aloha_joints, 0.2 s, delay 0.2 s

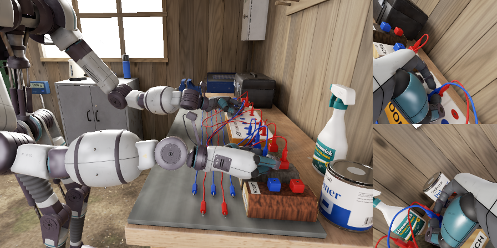R joints 32 25 -13 75 7 -16 103, 905 -334 95, 77 60 -22, 61 -79 1, 5, tips 28 41 135, 29 75 136, 9 56 79. L joints 37 15 -32 79 -31 -44 138, 910 134 83, 83 -44 -34, -47 -88 -1, 5, tips 28 -40 134, 28 -75 135, 9 -56 78. Torso joints 566. Base. Camera 741 -882 377, -9 94 -33, 100 9 0
[0.646, 0.262, -0.551, 1.380, -0.535, -0.769, 2.407, 0.04, 0.028, -0.040, 0.134, 0.028, -0.075, 0.135, 0.009, -0.056, 0.078, 0.551, 0.431, -0.234, 1.314, 0.126, -0.278, 1.798, 0.04, 0.028, 0.041, 0.135, 0.029, 0.075, 0.136, 0.009, 0.056, 0.079, 0.566, 0.000, 0.000, 0.000]

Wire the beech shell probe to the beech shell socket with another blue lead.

[0.645, 0.260, -0.550, 1.372, -0.536, -0.763, 2.413, 0.05, 0.025, -0.040, 0.133, 0.027, -0.076, 0.135, 0.008, -0.054, 0.093, 0.551, 0.431, -0.235, 1.310, 0.126, -0.277, 1.798, 0.06, 0.025, 0.039, 0.133, 0.026, 0.077, 0.136, 0.009, 0.055, 0.090, 0.566, 0.000, 0.000, -0.001]
